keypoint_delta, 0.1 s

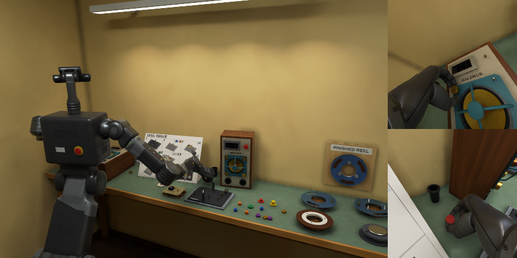R 71 817 1766, -4 87 50, 100 -1 9, 11, tips 15 29 124, 15 64 125, 7 45 63, -10 43 56, -22 42 51. L -643 681 2018, 0 100 0, -13 0 -99, 28, tips 15 -26 124, 24 -69 125, 7 -69 125, -10 -41 63, -22 -40 56. Base. Camera 836, -1 26 96, 100 2 0

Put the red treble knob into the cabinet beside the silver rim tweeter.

R500500500511500501489500499t501511497i502490497m500500500r500500500l500500500 L500476500500500496501500505t500500500i500500500m500500500r500500501l501500501 B500500500
